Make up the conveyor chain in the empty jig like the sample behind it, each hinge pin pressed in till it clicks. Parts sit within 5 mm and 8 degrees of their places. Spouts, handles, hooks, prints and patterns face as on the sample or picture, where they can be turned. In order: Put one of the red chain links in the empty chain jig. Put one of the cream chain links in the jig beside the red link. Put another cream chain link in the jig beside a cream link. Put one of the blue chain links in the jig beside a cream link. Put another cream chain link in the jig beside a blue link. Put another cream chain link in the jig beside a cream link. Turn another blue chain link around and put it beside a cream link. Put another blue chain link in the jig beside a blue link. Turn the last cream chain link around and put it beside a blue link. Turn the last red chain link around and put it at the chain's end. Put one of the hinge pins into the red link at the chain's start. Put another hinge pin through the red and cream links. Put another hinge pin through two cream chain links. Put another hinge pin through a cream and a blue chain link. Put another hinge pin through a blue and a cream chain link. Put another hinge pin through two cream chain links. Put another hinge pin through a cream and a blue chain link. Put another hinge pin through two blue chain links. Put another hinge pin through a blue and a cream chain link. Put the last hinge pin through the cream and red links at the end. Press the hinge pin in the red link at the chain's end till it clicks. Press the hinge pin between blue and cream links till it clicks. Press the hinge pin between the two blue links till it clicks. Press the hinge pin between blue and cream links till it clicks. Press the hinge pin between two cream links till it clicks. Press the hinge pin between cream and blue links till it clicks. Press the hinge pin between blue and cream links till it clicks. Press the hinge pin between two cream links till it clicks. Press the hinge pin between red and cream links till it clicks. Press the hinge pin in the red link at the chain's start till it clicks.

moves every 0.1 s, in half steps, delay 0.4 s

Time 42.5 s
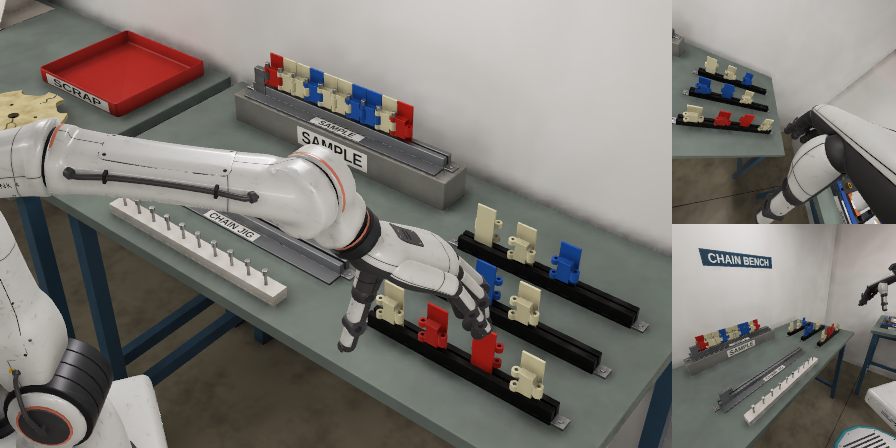C536 R521706468501600500595499531136t521485675i530648677m506649678r482650673l460647646e388641463

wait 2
Ri501500500m501500500r500485502l500497502
Ri503500500m502500500r501441491l502469509
Ri503500500m503500500r502416458l509424494
Rr503430425l510414454
Rr502469435l506446436
Rr501494470l501486452
Ri501500500r501500496l500501478
Rr501500497l501500494
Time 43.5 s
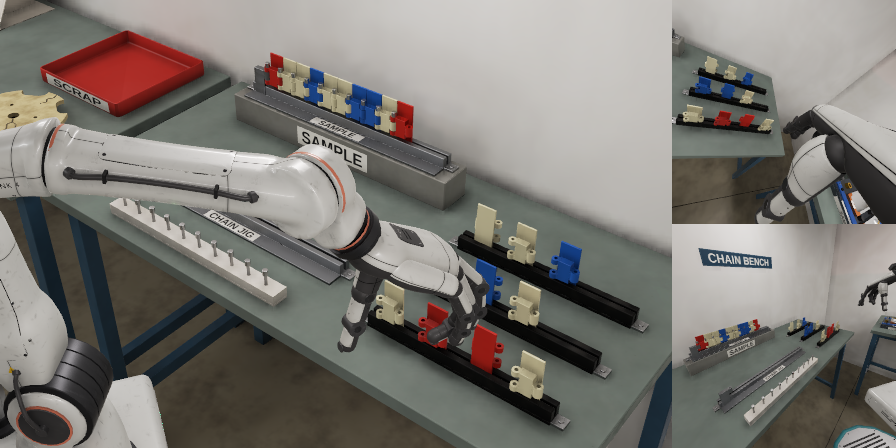C536 R521706468501600500595499531136t521485675i533648677m508649678r484572646l466588650e388641463

R500494500r500500497l501500497
R500480500r500500497l501501498e500482500
R498462499r500500498e500464500
R498452499l500501498e500454500
R500454500e500456500
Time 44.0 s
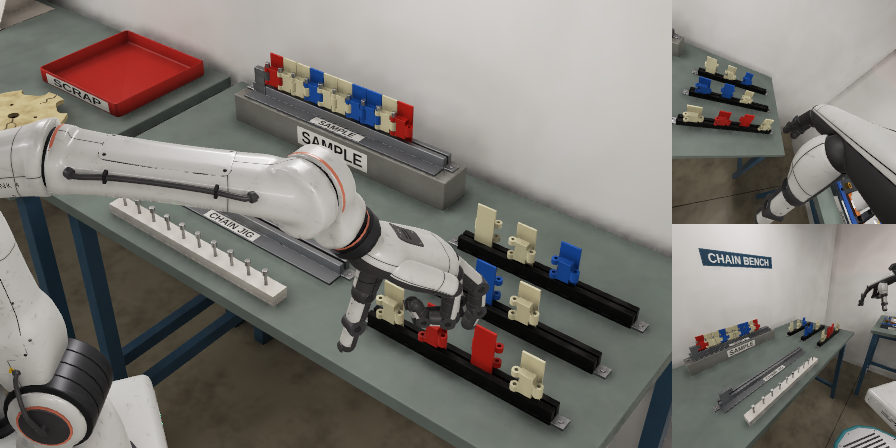C536 R521706468501600500595499531136t521484675i534648677m509649678r486557597l470554587e388641463

R500462500r500500499e500458500
R501476498e500470500
hold
hold
hold
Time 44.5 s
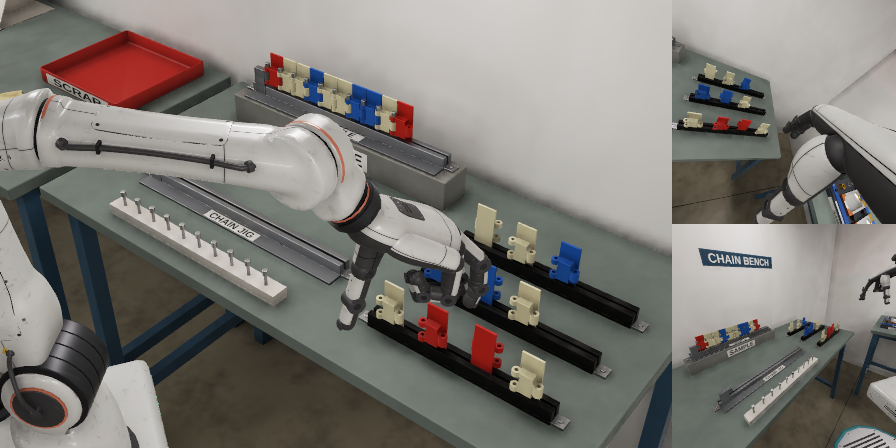C536 R521695468501600500595499531136t521484675i534648677m509649678r486557594l470556585e388631463

R498498499
hold
B501500503
B505502513
B511504527
B518505542
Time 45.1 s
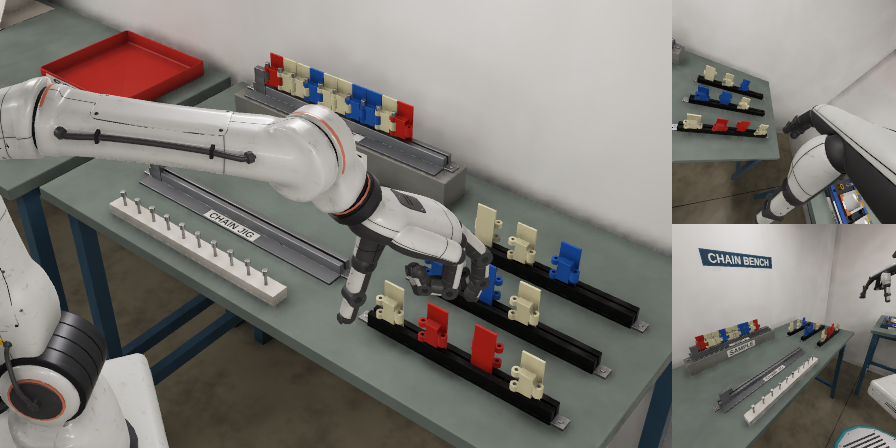C536 R521694468501600500595499531136t521484675i534648677m509649678r486557594l470556584e388629463

B522507553
B526509562
B528510569
B529510574
B529510573
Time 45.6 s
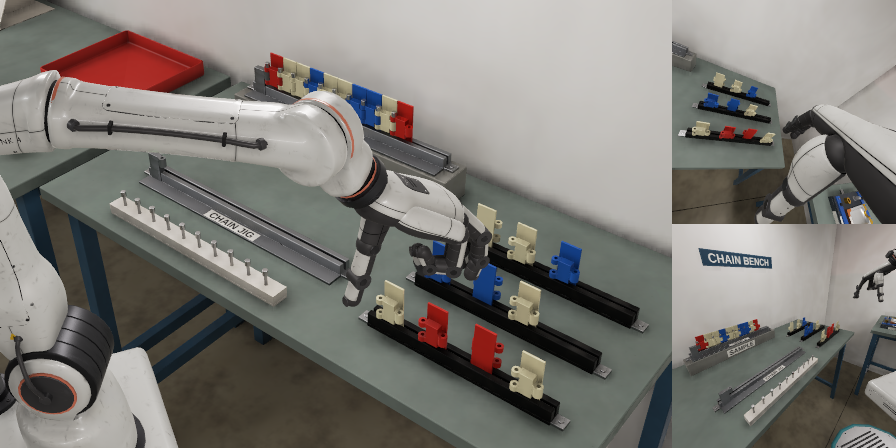C536 R523694481501600501592499538136t521484675i534648677m509649678r486557594l470556584e391629466

B528510571
B526509566
B523508557
B519506545
B514504533
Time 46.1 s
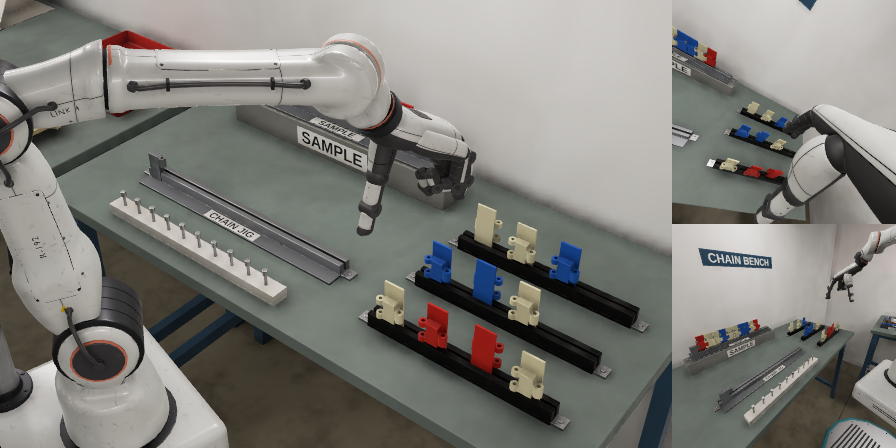C536 R525694524500600500580500561136t521484675i534648677m509649678r486557594l470556584e401629476

B507502519
hold
hold
hold
R500500500
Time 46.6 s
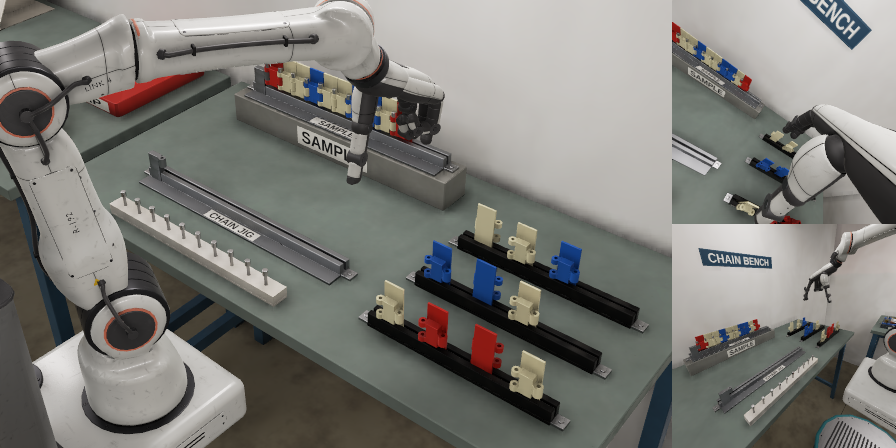C536 R519694557500600500566500575136t521484675i534648677m509649678r486557594l470556584e407629485

hold
hold
R504508493t500502501i500495501m500498500
R509518484t500507501i500489501m500492500
R515534472t500511502i500486501m500488500
R522548460501502498500t500510501i500489500m500488500
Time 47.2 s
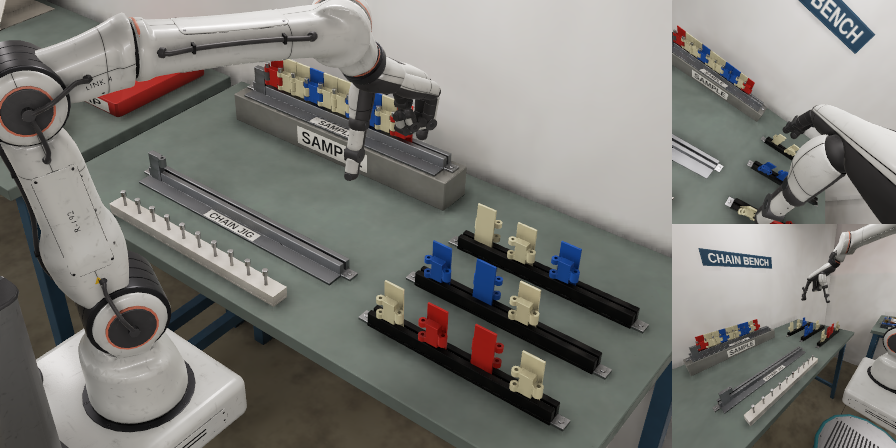C536 R518694558500600500565499576136t521484675i534648677m509649678r486557594l470556584e407629486

R530562448t500511500i500489500m500488500
R534572441503502499500t500509500i500489500m500488500
R536576438503502499500t500510500i500489500m500488500
R536578438501502498500t500511500i500489500m500488500
R536578438501502498500t500510500i500489500m500488500
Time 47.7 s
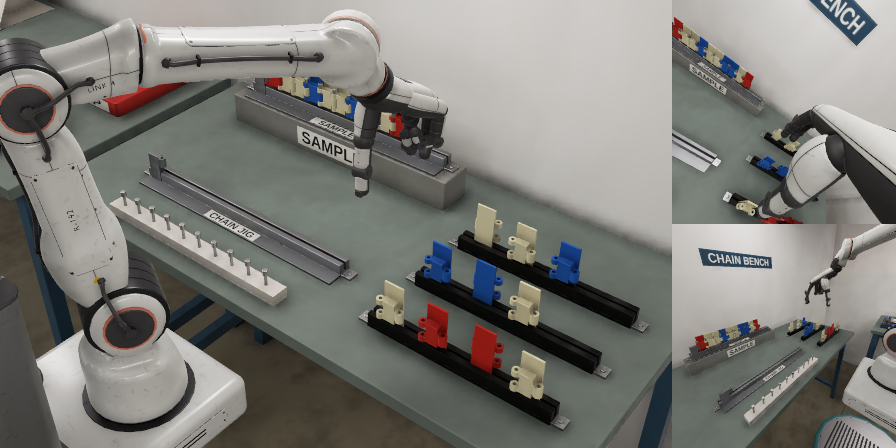C536 R521701553501600501566499575119t521495677i534633678m509637678r486557594l470556584e407629487

R535576439501502498500t500509500i500489500m500488500
R533572443500502496500t500509500i500488500m500488500
R528564449t500509500i500488500m500488500
R521552461499502497500t500510500i500487500m500488500
R513538475t500510500i500487500m500488500
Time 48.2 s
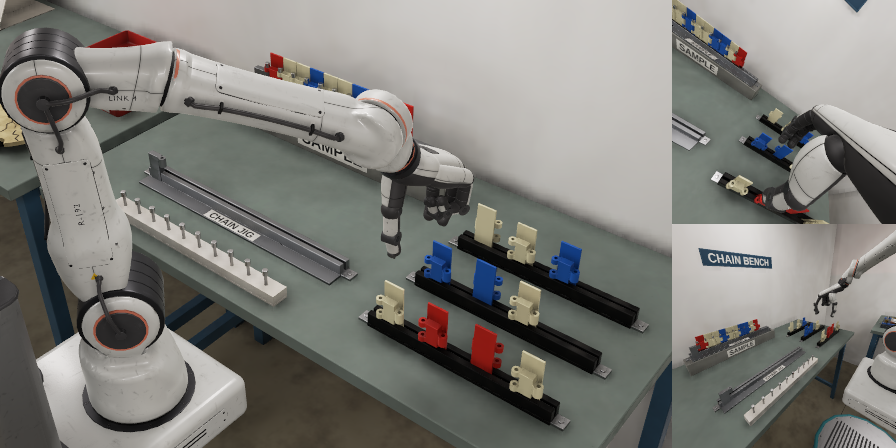C536 R531721537501600503567497574085t521511677i534616678m509618678r486557594l470556584e415628492

R507522488t500511500i500488500m500488500
R500508496t500511500i500493500m500489500
R498502499t500512500i500496500m500495500
Rt500512500m500497500
Rt500503499i500498499m500497499r500501499
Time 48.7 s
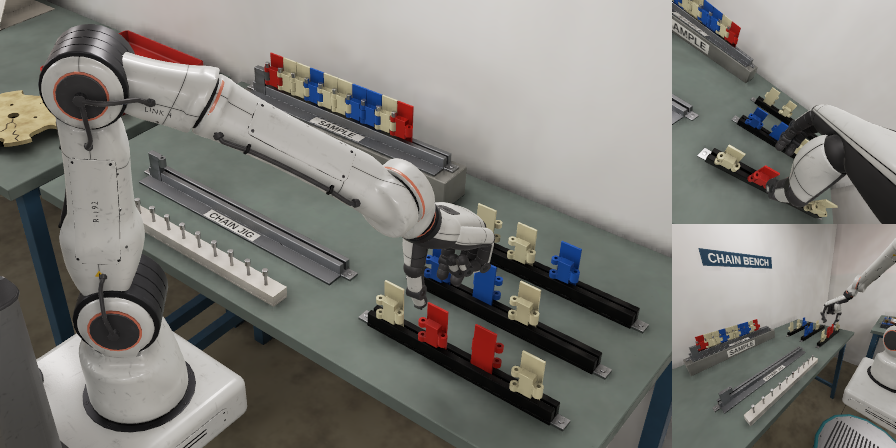C536 R538737525503600504568495573051t521525677i534596678m509599678r486557594l470556584e426628493

Rt500502500i500500499m500499500
Rt500503500
Rt500504500
Rr500500501
R499498502
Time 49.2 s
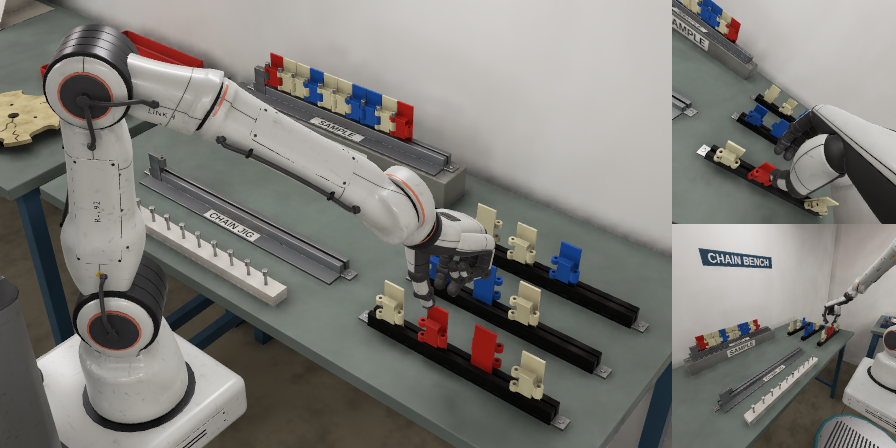C536 R539739524503600503568495573025t522542677i534588678m509588678r486557594l470556584e427628493

hold
R498498499
hold
hold
R502510501t500505500i500497501m500495500
R503524504
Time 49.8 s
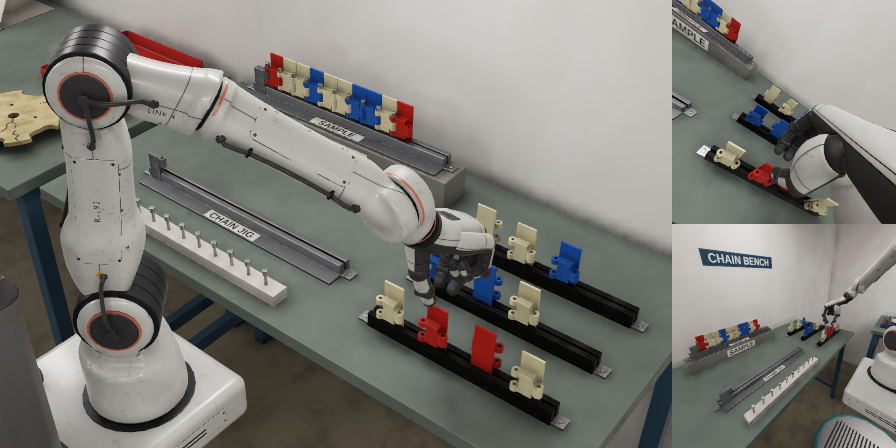C536 R538739524503600503568495573022t522544677i534588678m509588678r486557594l469556584e427628493

R503540504t500505500i500495500m500495500
R501546503500502500500t500505500i500493500m500495500
R500540500t500504500m500495500
R498528499t500505500i500494500m500495500
Rt500505500i500493500m500495500
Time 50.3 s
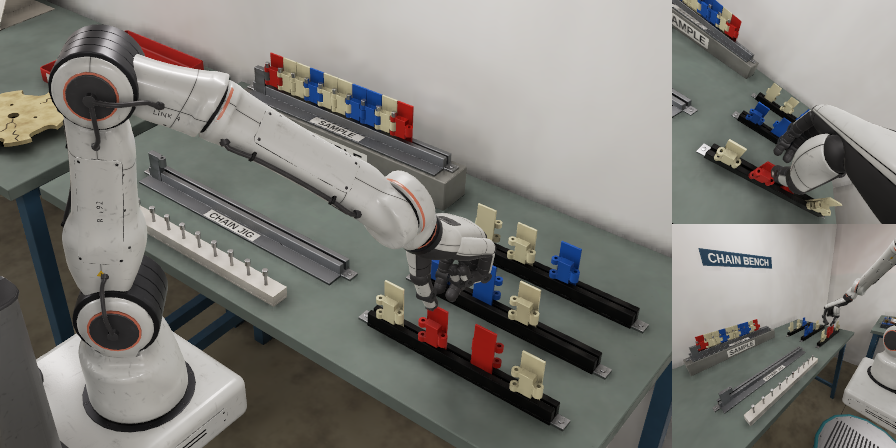C536 R539742525503600503568495573015t522549677i534586679m509584678r486557594l469556584e429628493

R498502499t499505500m500495500
Rt500502499i499498499m500498499
Rt500508497i498498498m500497497r500500497l501500498
Rt501513495i498496497m500495496r500500496l501501496
Ri499495498r500500496
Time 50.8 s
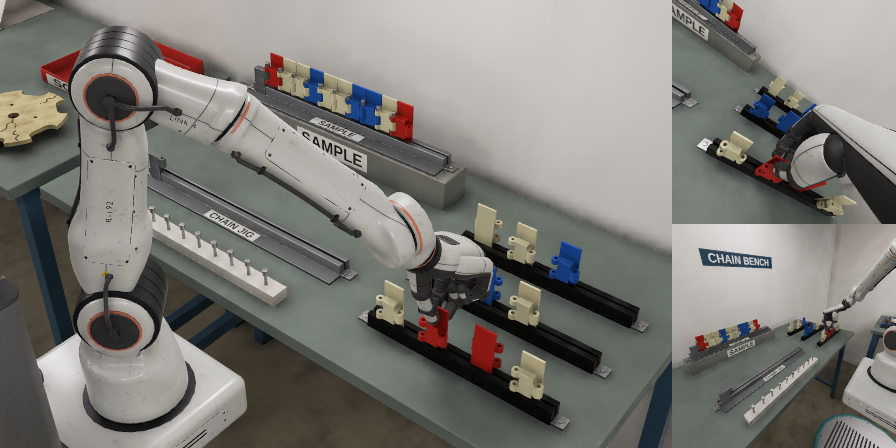C536 R539750525503600503568496573002t522554677i534576679m509577679r486557594l469556584e434628493

Rt501512496i499494498m499494497r500500496l501501496
Rr500500496l501501497
Rr500500496l500501497
R500492500r500501496l500501497
R500484500
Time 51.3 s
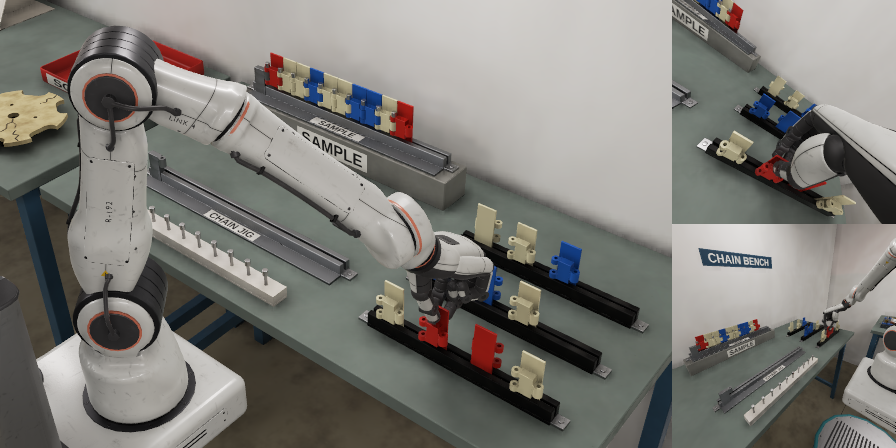C536 R539750525503600503568495573000t522556676i534576678m509577678r486557590l470557581e434628493

R500472500r499501496l500501497
R497460501
R496444507r499501497l500501497
R494432515
R488422527r500502498
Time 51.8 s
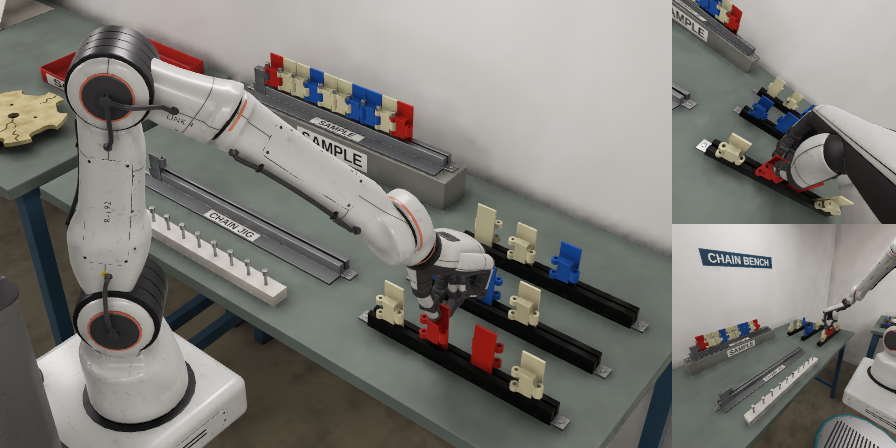C536 R539748525503600503568495573000t521556676i533576678m508577678r486558584l470558576e433628493

R484418539
R478426554
R472438569
R465462581
R462480591
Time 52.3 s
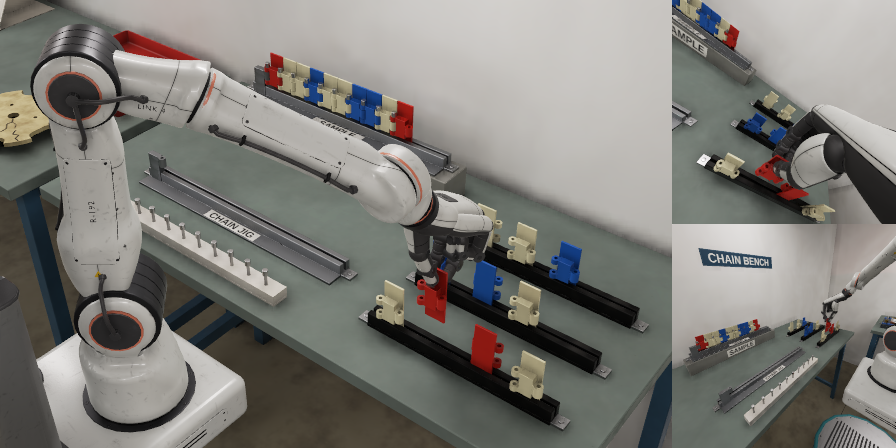C536 R537731529504600503568495573000t521556676i534576678m508577678r486560580l469559573e423628493

R458498595
R454506598503500499500
R451512599
R449514600
R446516596
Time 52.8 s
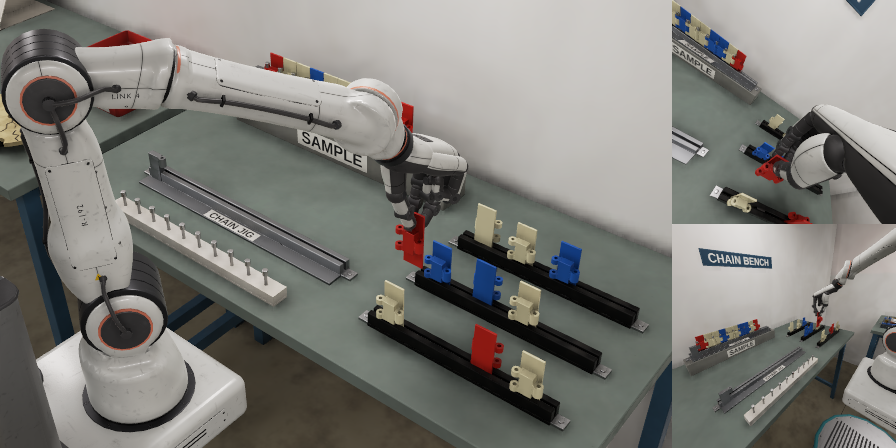C536 R529720550503600503568496573000t521556676i534576678m508577678r486560580l469559573e414628490

R443516594
R439516592503498499500
R438516589
R433516587504500500500
R429516585
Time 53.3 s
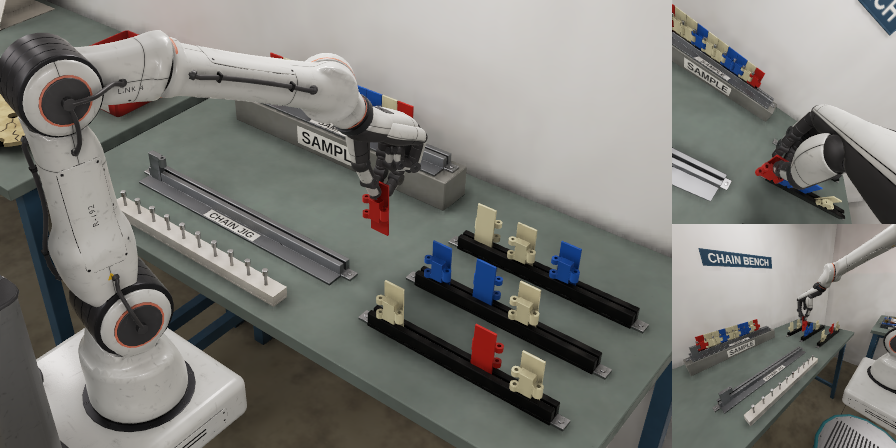C536 R515723577504600503569496573000t521556676i534576678m508577678r486560580l469559573e415628488

R425514580
R423516579
R418516576
R416516571
R415514565
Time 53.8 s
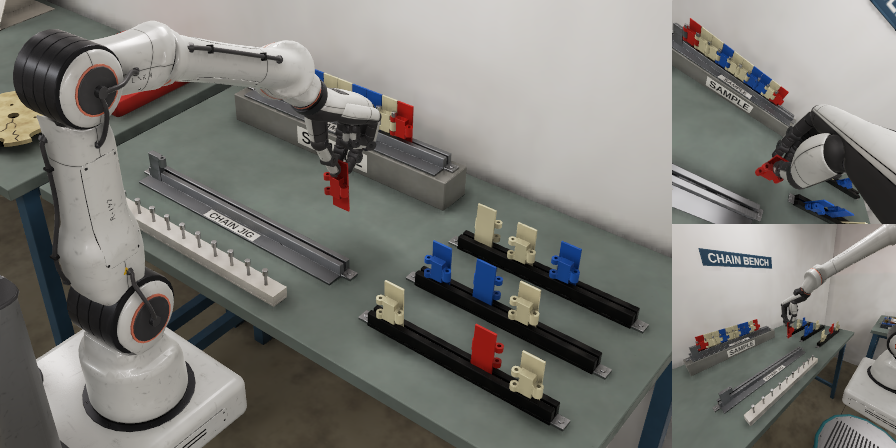C536 R497727600504600504568494573000t521556676i534576678m508577678r486560580l469559573e420628491

R412514562503500499500
R409514560
R406514556
R405514553
R404514551
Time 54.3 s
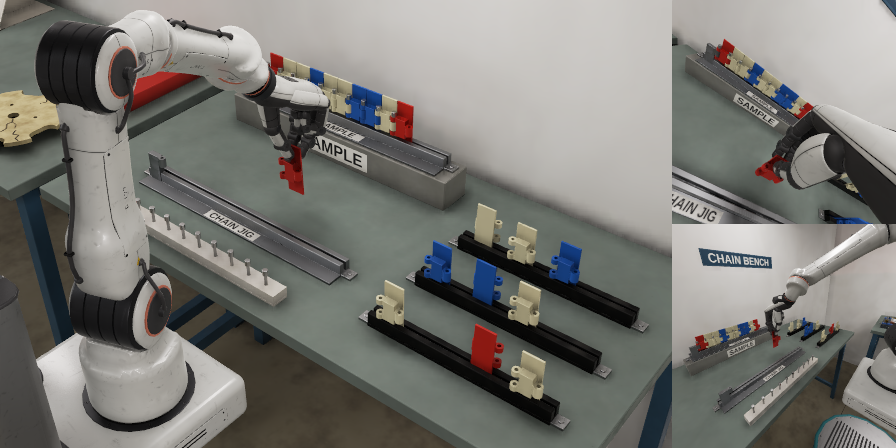C536 R475731621505600504568494573000t521556676i534576678m508577678r486560580l469559573e424628499

R404514548
R402514547504498502500
R401514544
R403512541
R409512538
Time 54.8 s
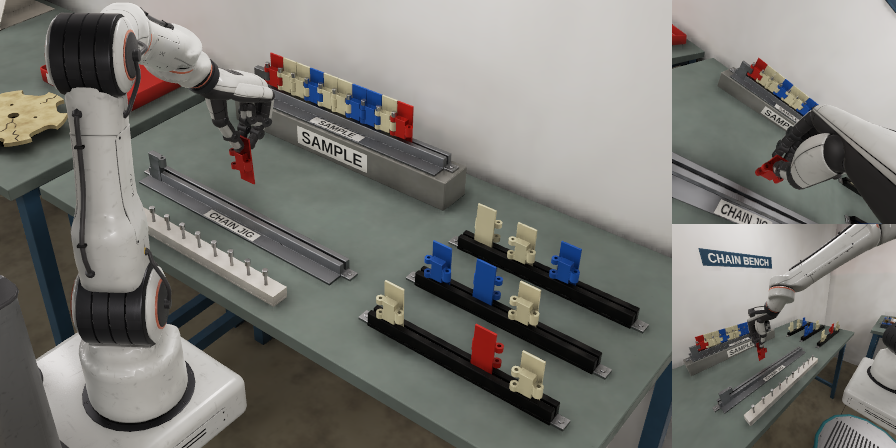C536 R449736636505600505569493572000t521556676i534576678m508577678r486560580l469559573e423629511

R419514532
R439514524
R460510515
R481506506
R495504502
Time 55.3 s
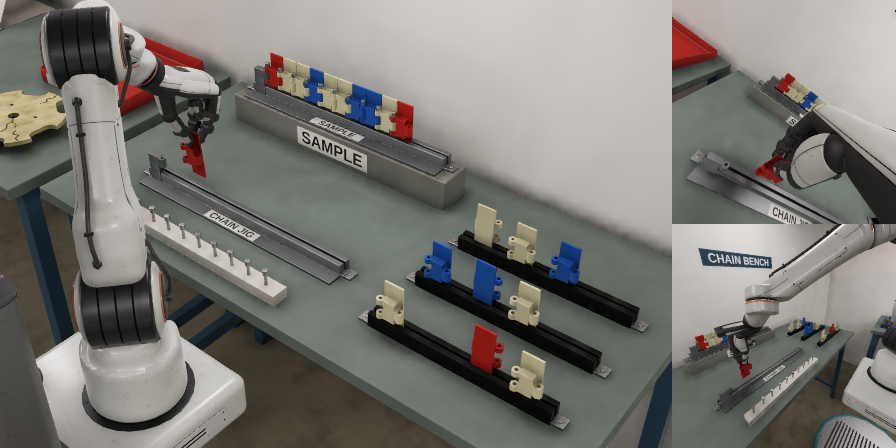C536 R423740648505600506568492573000t521556676i534576678m508577678r486560580l469559573e417633523

R501502498
hold
hold
hold
hold
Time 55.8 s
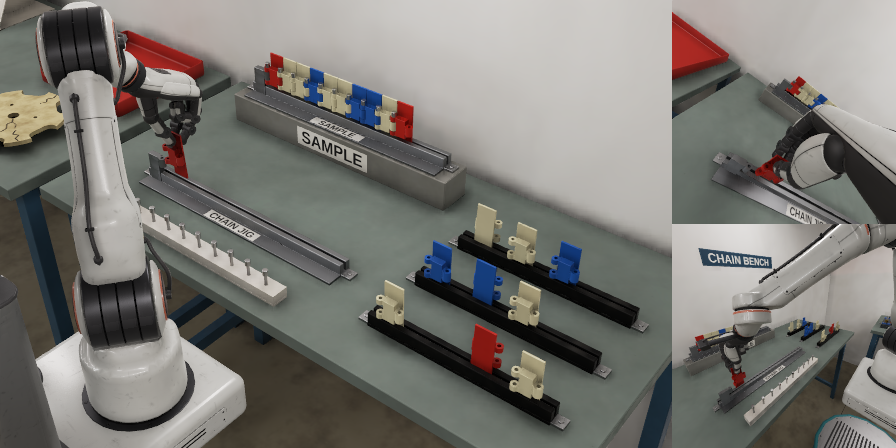C536 R415743651505600506568493573000t521556676i534576678m508577677r486560580l469559573e413636529

hold
R502496496
R503496495
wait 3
R500498500
R499502502500498500500
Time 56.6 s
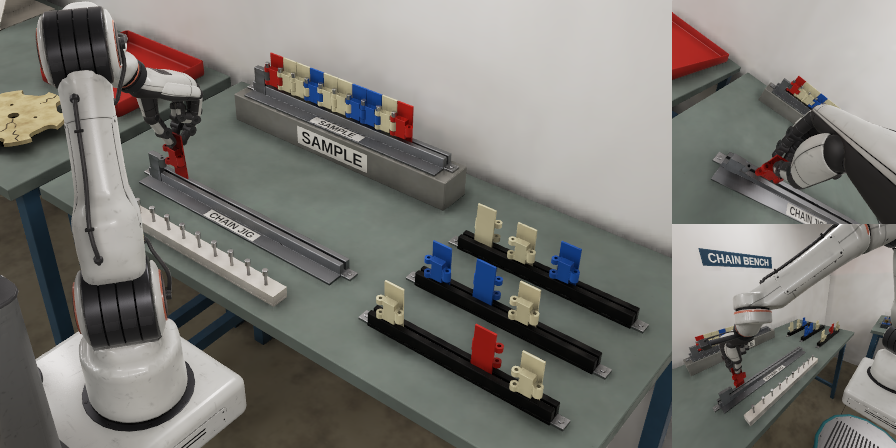C536 R415743651505600506568493573000t521556676i534576678m508577677r486560580l469559573e414636529

R496504503
R496506503502498501500
R497506501
R501508498
R501508498
R501510498
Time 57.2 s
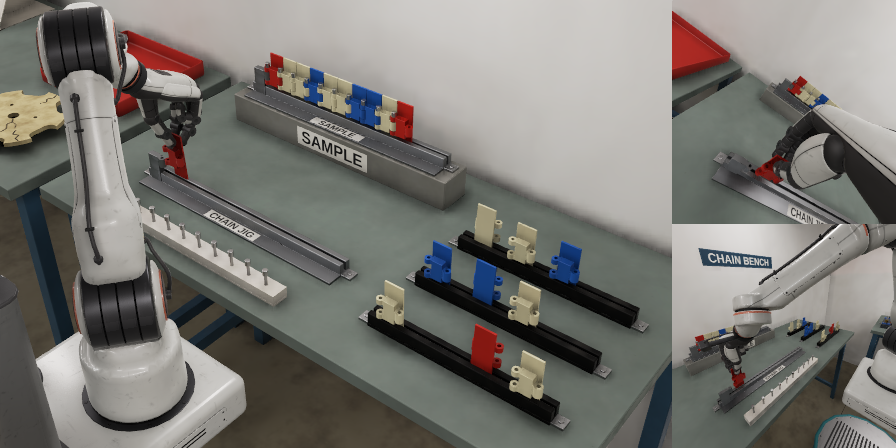C536 R415744652504600506567493574000t521556676i534576678m508577677r486560580l469559573e413636529

R501510498
R501508498
R502508496
R500508496
R499508497
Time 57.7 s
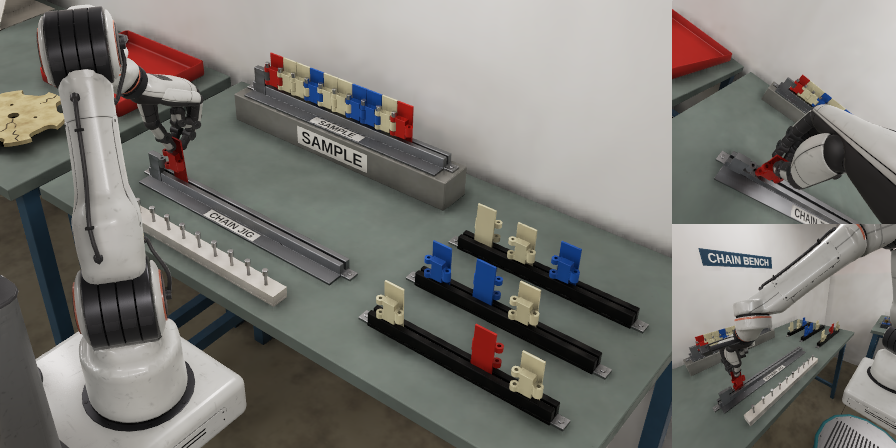C536 R415747652504600506567493574000t521556676i534576678m508577678r486560580l469559573e413636530

R501508498
R501506498
R502504496
R499502497
R501504498
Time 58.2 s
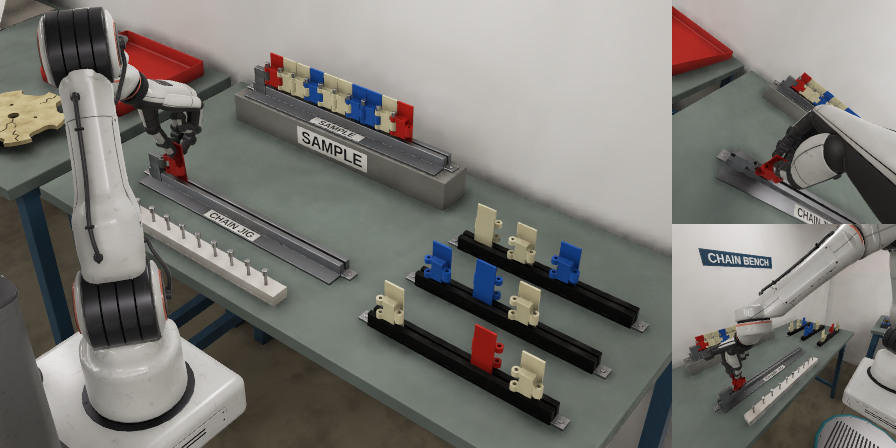C536 R414749652504600506567492574000t521556676i534576678m508577677r486560580l469559573e413637532

R501504498
R499498497
hold
hold
hold
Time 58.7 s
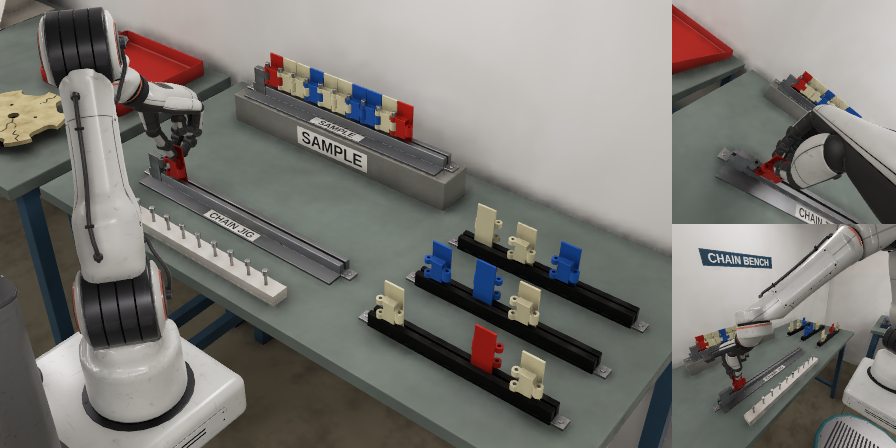C536 R415751652504600507567492574000t521556676i533576678m508577677r486560580l469559573e413637532

R502498496
hold
R501498498
R496496503
R493494505
R489496508
R486496509
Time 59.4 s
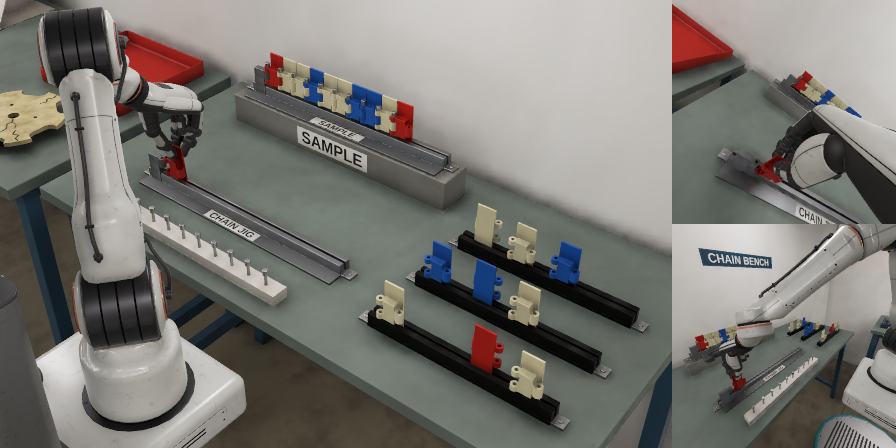C536 R414751652504600506567492574000t521556676i534576678m508577677r486560580l469559573e413637532

R486496509
R490498506
hold
hold
Ri499495498m500495498r500501499
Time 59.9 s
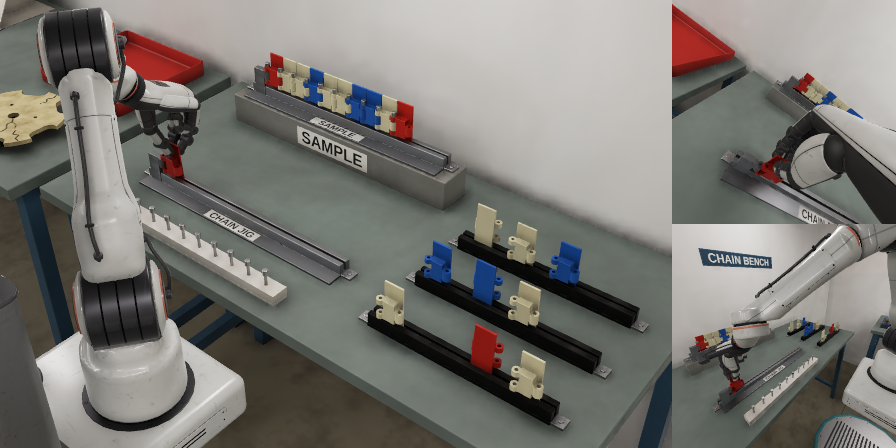C536 R412750654504600506567493574000t521556676i534576678m508577677r486560580l469559573e412638534

Rt501505498i500497499m500498499
R500498496t500499500i500501500m499500500r500499500
Rm500501500r500499500
R499496497t500499500i500502500m500502500
R499490497t500498500i500502500m500502500
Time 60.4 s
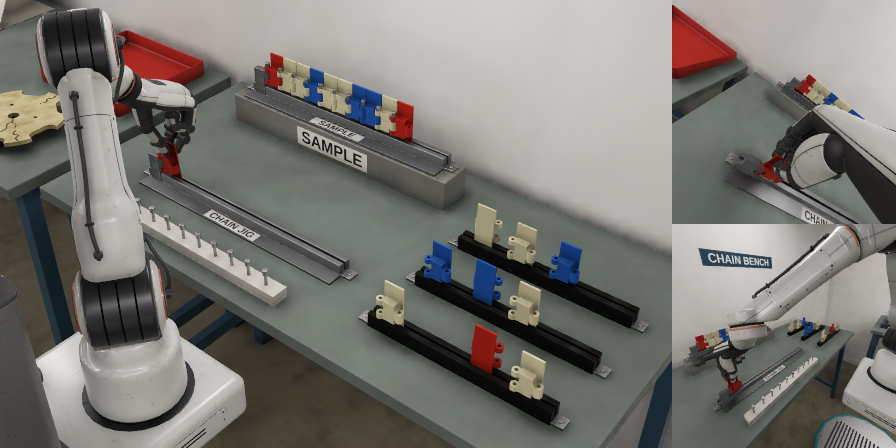C536 R411750655504600506567492574000t521556676i534576678m508577677r486560580l469559573e411639535

R501484498t500497500i500504500m500503500
R505472496t500491500i500510500m500509500r500499502l500499502
R512460491t500493500r500498509l501497507
R528456481m501506500r500500507l500498505
R545462472r500499505l501497505
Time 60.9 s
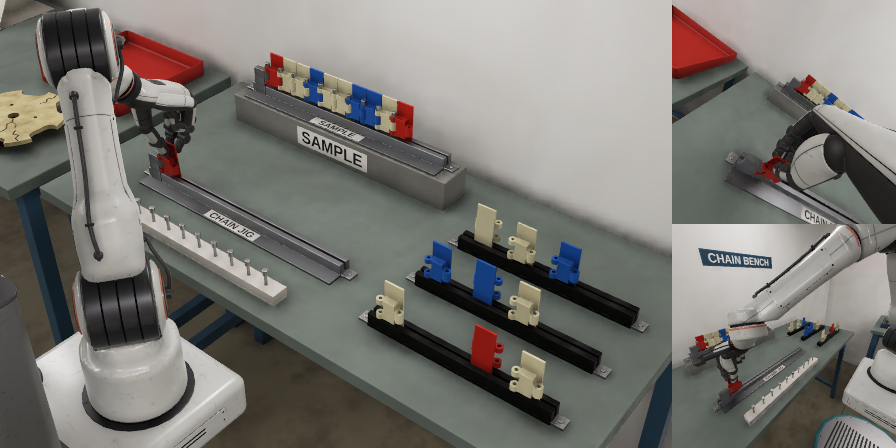C536 R410749655504600506567492574005t521553676i534579678m508579678r486560580l469559572e411638534

R565474460r500500503l501498504
R581486451t500499500l501498504
R592494443499500502500r499500503
R593496441r499500503l500500502
R592496438r500500503l500501502
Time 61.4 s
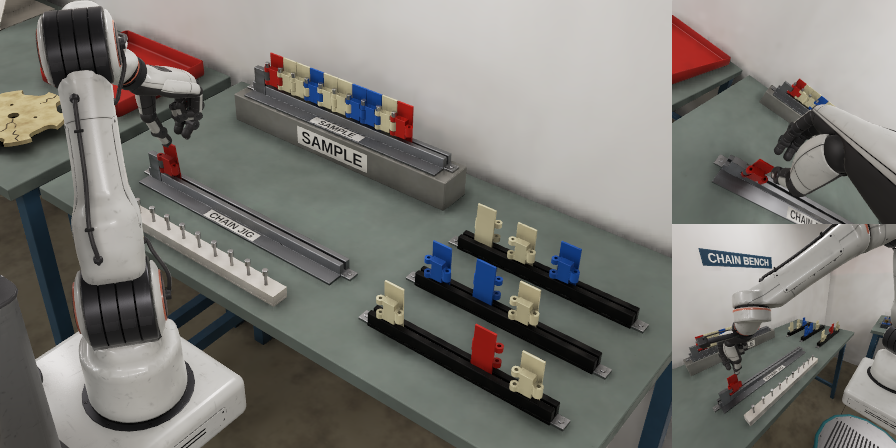C536 R416741652504600507567492574021t521546676i534588678m509588678r486558587l469556579e414635527

R591496436498502499500
R590496435r500499502
R589498432
R586496433
R585496430
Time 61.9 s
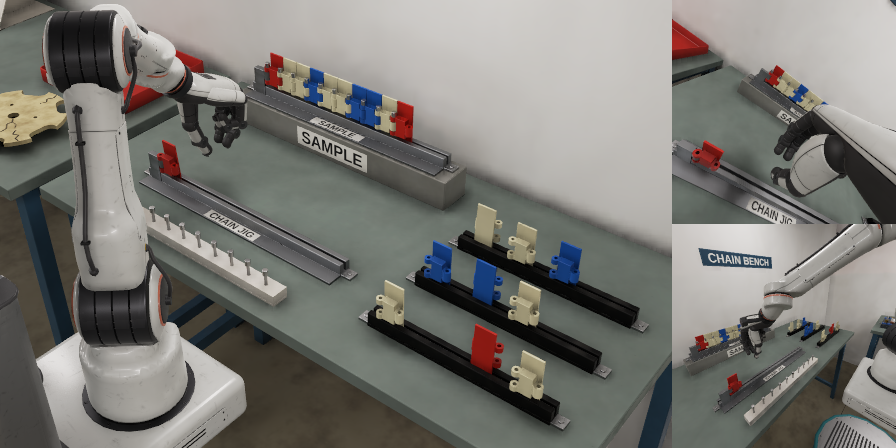C536 R440739637503600507567493574022t521545676i534588678m509588678r486558592l469555583e421630513

R583496426
R580498423498502499500
R578496422
R575496420
R571498418496500498500
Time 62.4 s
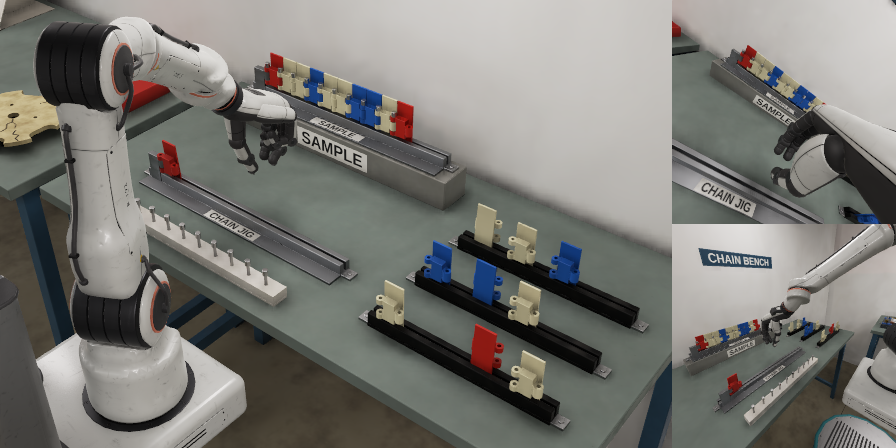C536 R464738619503600506567493574022t521545676i534588678m509588678r486557594l469555584e423628499

R569498414
R566496415
R561496417
R558498413
R559498411
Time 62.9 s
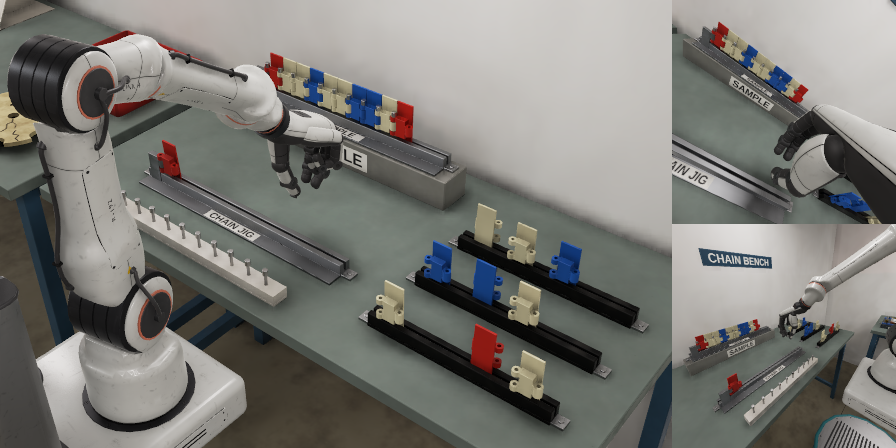C536 R484738598503600506567494574022t521545676i534588678m509588678r486557594l469555584e419628488

R558500409497502501500
R557500406
R554500404
R554500404
R550500407
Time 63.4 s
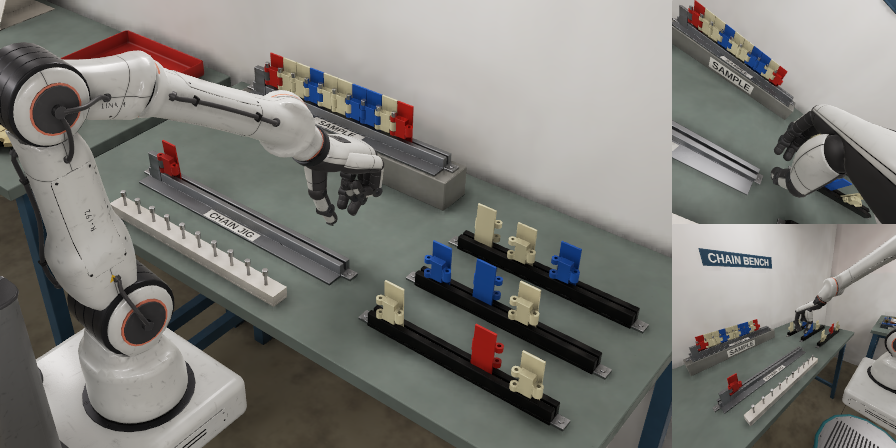C536 R501737575503600506567494574022t521545676i534588678m509588678r486557594l469555584e411629484

R546502415
R536506433496500500500
R527508451
R513508471
R505506487
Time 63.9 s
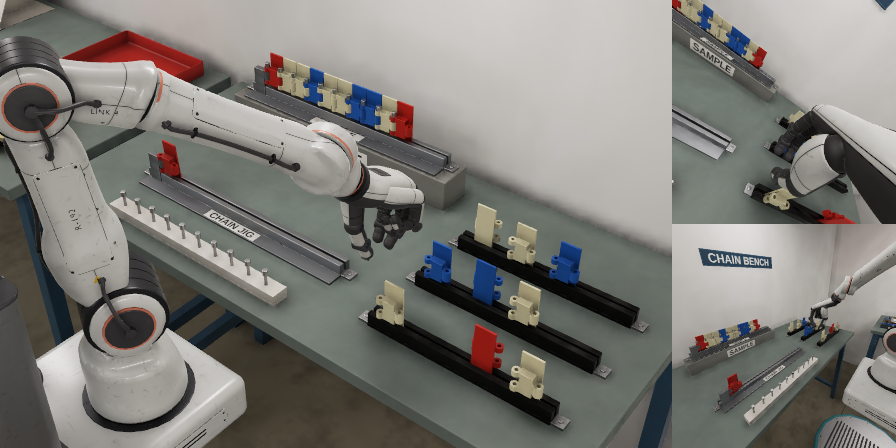C536 R516737550503600506568494573022t521545676i534588678m509588678r486557594l469555584e408629488

hold
hold
R500500500
hold
hold
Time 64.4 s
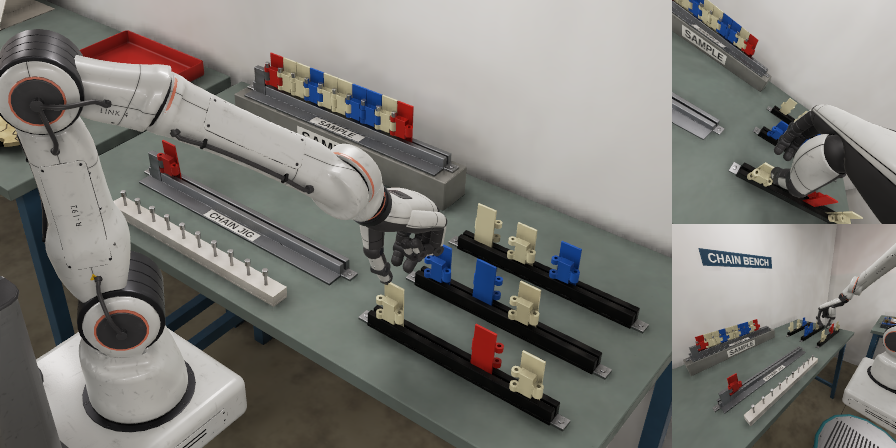C536 R522739538503600504568495573022t521545676i534588678m509588678r486557594l469555584e412628491

hold
hold
R499500502
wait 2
R499512502i500499500m500499500
R500526504t500504500i500495500m500495500
R500538504
